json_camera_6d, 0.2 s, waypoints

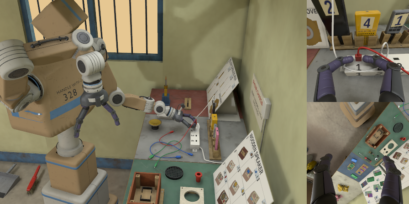R -191 88 1104, 1 88 48, 87 -24 42, 126, tips 0 -74 146, 0 74 147. L 249 127 1872, 91 40 12, -10 48 -87, 20, tips 0 19 130, 0 -18 131. Base. Camera 1854, -1 -88 -48
{"right": {"position": [-0.191, 0.088, 1.104], "rotation": [-0.487, -0.413, 0.770, 0.874, -0.239, 0.424], "gripper": 0.126, "thumb": [0.000, -0.074, 0.146], "index": [0.000, 0.074, 0.147]}, "left": {"position": [0.249, 0.127, 1.872], "rotation": [0.407, -0.780, -0.476, -0.101, 0.479, -0.872], "gripper": 0.020, "thumb": [0.000, 0.019, 0.130], "index": [0.000, -0.018, 0.131]}, "base": [0.000, 0.000, 0.000]}

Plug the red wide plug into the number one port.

{"right": {"position": [-0.192, 0.088, 1.104], "rotation": [-0.492, -0.412, 0.767, 0.871, -0.240, 0.430], "gripper": 0.126, "thumb": [0.000, -0.074, 0.146], "index": [0.000, 0.074, 0.147]}, "left": {"position": [0.232, 0.109, 1.865], "rotation": [0.403, -0.783, -0.474, -0.100, 0.477, -0.873], "gripper": 0.023, "thumb": [0.000, 0.020, 0.130], "index": [0.000, -0.019, 0.131]}, "base": [0.000, 0.000, -0.001]}
